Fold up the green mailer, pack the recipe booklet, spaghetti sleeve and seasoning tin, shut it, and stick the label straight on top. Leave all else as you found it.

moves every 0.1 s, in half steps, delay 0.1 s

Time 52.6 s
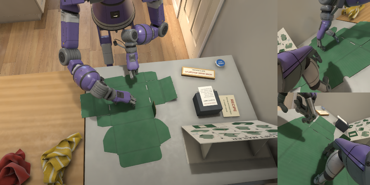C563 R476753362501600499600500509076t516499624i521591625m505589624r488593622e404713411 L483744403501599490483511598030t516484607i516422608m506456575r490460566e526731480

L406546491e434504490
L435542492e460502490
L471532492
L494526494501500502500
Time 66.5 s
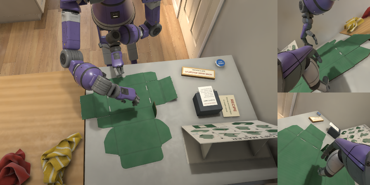C563 R486730354501600494599500514026t515527624i521567625m504569625r488569622e413703400 L466747403508591460480541589030t516484607i516422608m506456575r490460566e519732485

R602496496489496498500t500503500i500497500m500497500
R601498494489496498500t498485505i500507503m500502502
R585514495491498497500t499492502
R567526497493498497500
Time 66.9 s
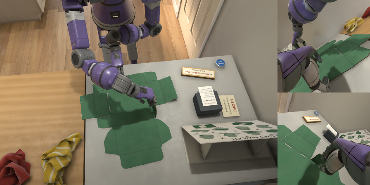C563 R510729352503599486599500517018t515532624i521564625m504566625r488567622e433697398 L466747403508591460480541589030t516484607i516422608m506456575r490460566e519732485

R537522498t500497500m500501500
R514510500497500499500
hold
hold
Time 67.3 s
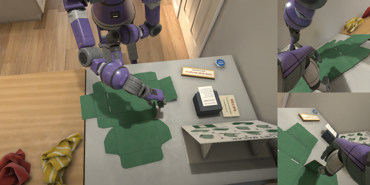C563 R517732351503599483598500518024t515527624i521566626m504567625r488567622e437696398 L466747403508591460480541589030t516484607i516422608m506456575r490460566e519732485

hold
hold
L499500503
R500502500
L499502503
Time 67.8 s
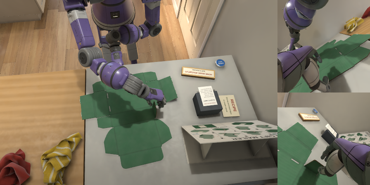C563 R517733351504598483598499518025t515527624i521566626m504567625r488567622e437696399 L465747403508591460480541589030t516484607i516422608m506456575r490460566e519732485

hold
hold
hold
R500522500
R500544500e498508504
